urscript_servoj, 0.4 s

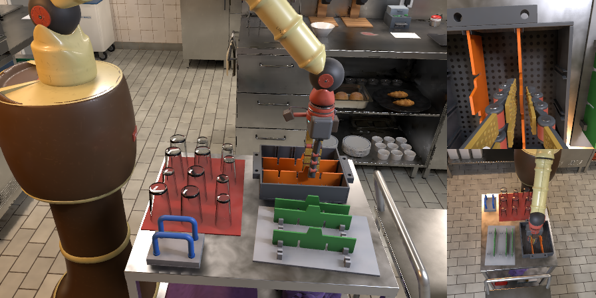R joints 16 49 25 61 0 44 -11, 726 -195 66, 0 0 -100, -9 -100 0, 14. Torso joints 415. Base. Camera 461 -1072 699, 2 84 -54, 100 -2 0
servoj([0.2749, 0.8598, 0.4312, 1.0724, 0.0020, 0.7740, -0.1861])
rq_move(228)
set_torso([0.415])
set_base([0.000, 0.000, 0.0000])

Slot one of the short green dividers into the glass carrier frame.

servoj([0.2793, 0.8271, 0.4261, 1.0892, 0.0023, 0.7951, -0.1906])
